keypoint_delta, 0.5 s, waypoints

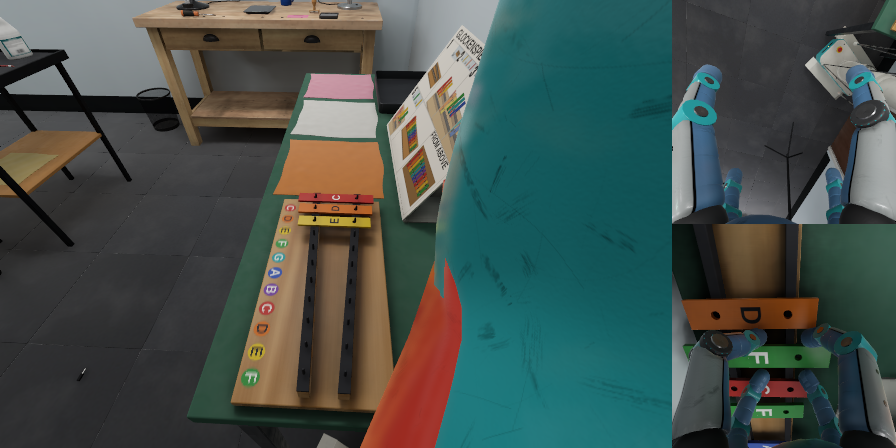R 398 398 375, 1 100 1, -67 0 74, 45, tips 0 -29 124, 29 0 123, 0 29 123, -29 0 123. L -490 -84 -111, 1 100 0, 50 -1 87, 126, tips 0 73 123, 73 0 123, 0 -73 123, -73 0 123. Base. Head -60 45. Camera 424, 0 71 71, 100 0 0

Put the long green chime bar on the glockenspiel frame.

R500503500491500512512501487t500508498i489500497m500490498r512500497 L500500500500500500500500500 B500500500 E500500
